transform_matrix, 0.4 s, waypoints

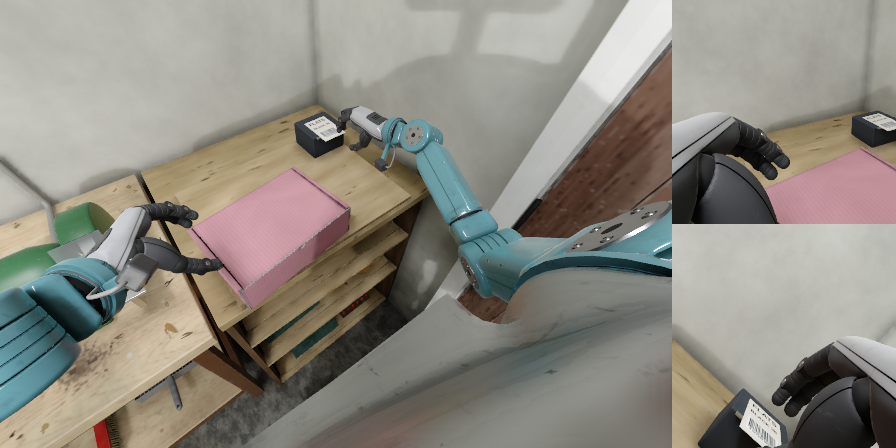R 604 -424 150, 60 9 -79, 79 11 61, 40, tips 15 19 125, 21 74 125, 4 74 126. L 395 -10 259, 14 -62 -77, -99 -4 -15, 74, tips 16 -2 124, 21 -91 126, 4 -91 126. Base. Head -34 52. Camera 99 -42 581, 51 -35 -78, -56 -83 0
right matrix: -0.137 0.785 0.604 0.604 0.991 0.107 0.085 -0.424 0.002 0.610 -0.792 0.150; gripper: 0.040; thumb: 0.015 0.019 0.125; index: 0.021 0.074 0.125; middle: 0.004 0.074 0.126
left matrix: -0.069 -0.987 0.143 0.395 -0.780 -0.036 -0.625 -0.010 0.622 -0.154 -0.768 0.259; gripper: 0.074; thumb: 0.016 -0.002 0.124; index: 0.021 -0.091 0.126; middle: 0.004 -0.091 0.126
base: 0.000 0.000 0.000
head: -0.599 0.902

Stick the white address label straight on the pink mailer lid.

right matrix: -0.056 0.762 0.645 0.602 0.998 0.044 0.035 -0.442 -0.002 0.646 -0.764 0.153; index: 0.021 0.074 0.126; middle: 0.005 0.075 0.126
left matrix: -0.103 -0.985 0.141 0.393 -0.769 -0.011 -0.639 0.007 0.631 -0.175 -0.756 0.273
